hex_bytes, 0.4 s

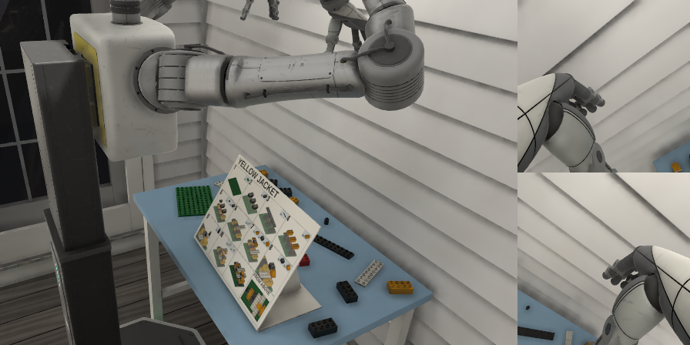R 219 242 1083, 0 100 0, 85 0 52, 104, tips 9 -10 133, 25 112 135, 7 113 135, -11 113 131. L 17 218 1576, 0 100 0, -85 0 -52, 104, tips 9 10 133, 25 -112 135, 6 -113 135, -11 -113 131. Base. Camera 1572, 3 46 89, 100 -6 0

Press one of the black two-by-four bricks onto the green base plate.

7EB82B8148098058000008008008008008008008008008008008008008167D580F7F87FC8000008008008008008008008008008008008008007F780E7FF
